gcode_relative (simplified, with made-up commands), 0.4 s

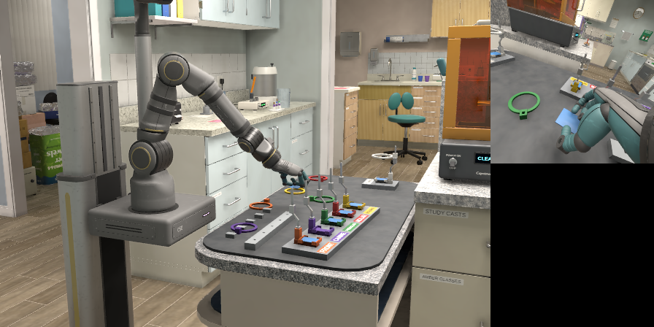R 427 254 76, 7 48 -87, 99 -12 1, 16, tips 14 18 91, 14 57 92, 5 37 61. Base. Camera 968 -1320 481, -41 89 -19, 91 41 -1

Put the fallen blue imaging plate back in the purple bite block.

G91 G1 X0.0 Y1.0 Z-0.3 A0.0 B0.0 C0.0 S14.7
M100 (base) 0.0 -4.5 0.0
